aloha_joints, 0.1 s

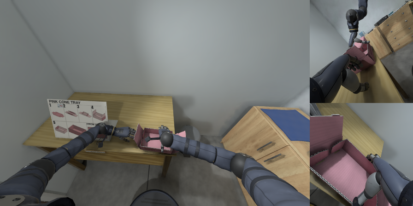R joints 40 22 -79 96 10 -73 73, 473 -13 848, -5 0 -100, 99 11 -5, 96, tips 15 -37 106, 21 130 107, 4 130 108, -12 131 105, -30 124 85. L joints 24 42 -45 69 122 -63 -103, 461 194 840, 3 -44 -90, -7 89 -44, 53, tips 15 -13 124, 21 -81 125, 4 -81 125, -12 -82 122, -27 -84 110. Torso joints 825. Base. Camera 132 6 1540, 71 6 -70, 8 -100 0
[0.420, 0.734, -0.790, 1.200, 2.125, -1.099, -1.798, 0.55, 0.015, -0.013, 0.124, 0.021, -0.081, 0.125, 0.004, -0.081, 0.125, -0.012, -0.082, 0.122, -0.027, -0.084, 0.110, 0.693, 0.375, -1.385, 1.684, 0.182, -1.271, 1.266, 1.00, 0.015, -0.037, 0.106, 0.021, 0.130, 0.107, 0.004, 0.130, 0.108, -0.012, 0.131, 0.105, -0.030, 0.124, 0.085, 0.825, 0.000, 0.000, 0.000]

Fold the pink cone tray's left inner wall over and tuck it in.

[0.470, 0.694, -0.812, 1.175, 2.156, -1.158, -1.812, 0.55, 0.015, -0.013, 0.124, 0.021, -0.081, 0.125, 0.004, -0.081, 0.125, -0.012, -0.082, 0.122, -0.027, -0.084, 0.109, 0.690, 0.375, -1.389, 1.674, 0.170, -1.260, 1.268, 1.00, 0.015, -0.036, 0.108, 0.021, 0.127, 0.108, 0.004, 0.130, 0.109, -0.012, 0.131, 0.105, -0.030, 0.125, 0.083, 0.825, 0.000, 0.000, 0.000]
